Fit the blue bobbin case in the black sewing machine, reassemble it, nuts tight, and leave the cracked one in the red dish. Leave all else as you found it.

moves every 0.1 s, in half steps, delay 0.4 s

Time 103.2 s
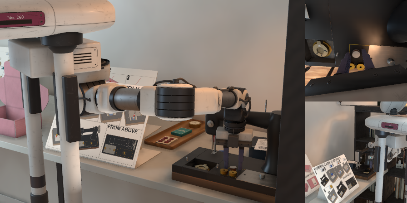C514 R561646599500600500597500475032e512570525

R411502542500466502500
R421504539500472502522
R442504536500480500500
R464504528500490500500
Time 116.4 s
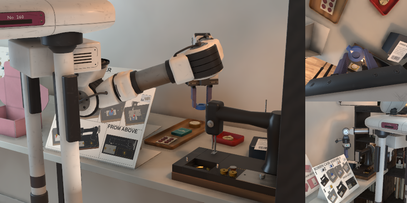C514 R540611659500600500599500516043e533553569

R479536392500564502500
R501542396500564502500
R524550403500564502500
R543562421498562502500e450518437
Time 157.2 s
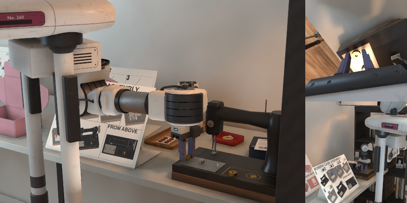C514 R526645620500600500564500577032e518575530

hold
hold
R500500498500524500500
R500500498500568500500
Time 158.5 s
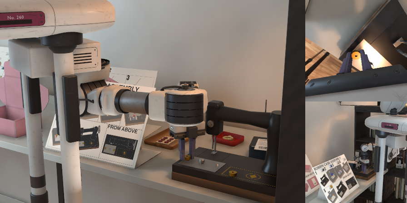C514 R526645620500600500596500529024e518575531

R498500498500620500500
R498500498500620500500e500496502
R498500498500620500500
R498500498500620500500
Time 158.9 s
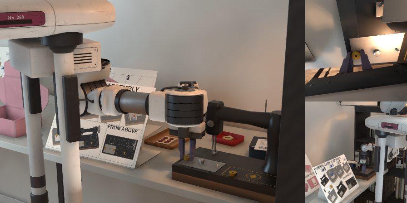C514 R526645620500600500580500440024e518575531

R498500498500620500500e500500500
R498498500500596500500
R498498500500552500500
hold
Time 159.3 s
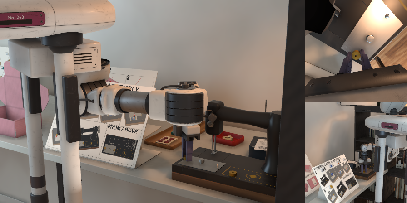C514 R526645620500600500520500402024e518574531

hold
hold
R498498500500500500510
R498498500500500500508
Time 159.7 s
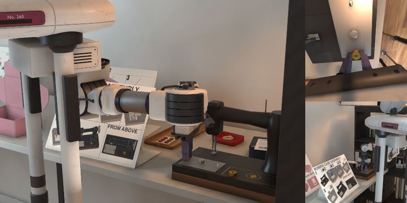C514 R526646620500600500458500409024e518575531

hold
hold
R500500500500476500500
R500502500500430500500e498500496
R500502500500396500500
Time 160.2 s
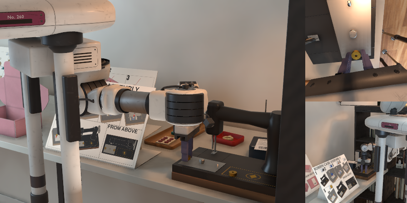C514 R526645620500600499457500410033e518575531

R500500500500384500500e498496498
R500500500500382500500
R500500500500382500500
R500500500500382500500e500498502
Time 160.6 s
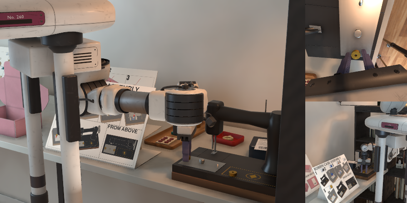C514 R526645620500600500486500401032e518575531

R500500500498382500500
R500500500498380500500
R500500500500380500500e500502502
R500500500500382500500
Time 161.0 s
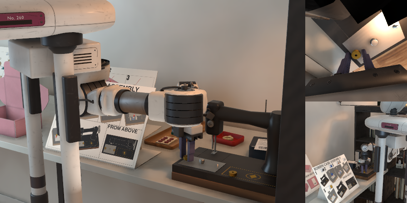C514 R526645620500600500563500423032e518575530

R500500500500382500500e500494502
R500500500500382500500
R500500500500382500500
R500500500500382500500e500500500
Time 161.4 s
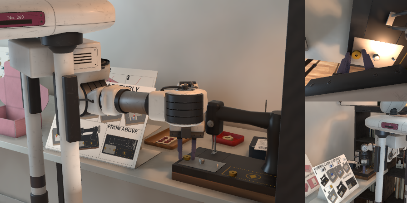C514 R526645620500600500600500495032e518575530

R500500500498382500500
R500500500500406498468
R500500500500450500500
hold
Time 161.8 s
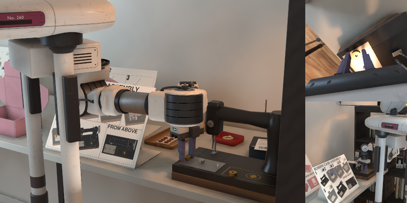C514 R526645620500600500564500577032e518575530

hold
hold
hold
R500500498500524500500
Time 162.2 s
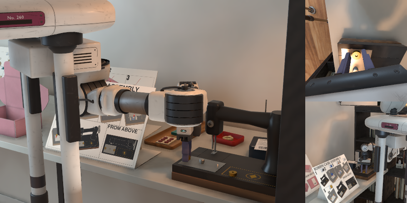C514 R526645620500600500526500597032e518575530

R500500498500568500500e498494498
R500500498500604500500
R500500498500618500500
R500500498500620500500e500500502
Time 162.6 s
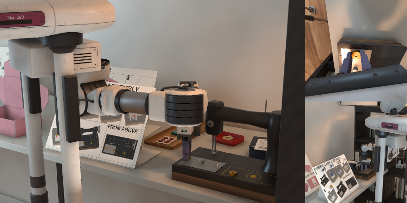C514 R526645620500600500527500596023e518575531

R500500498500620500500
R500500498500620500500e500496502
R500500498500620500500
R498500498500620500500e498494498
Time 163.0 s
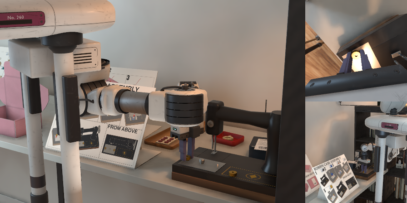C514 R526645620500600500582500557023e518575530

R498500498500620500500
R498500498500620500500
R498500498500620500500e500502500
R498500498500620500500
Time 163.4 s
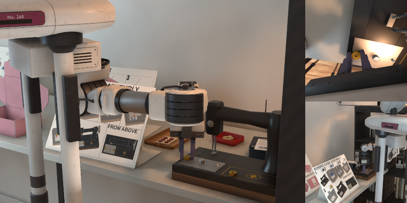C514 R526646620500600500595500467023e518575531

R498500498500620500500e500498502
R498500498500620500500
R498500498500620500500e498496496
R498500500500596500500
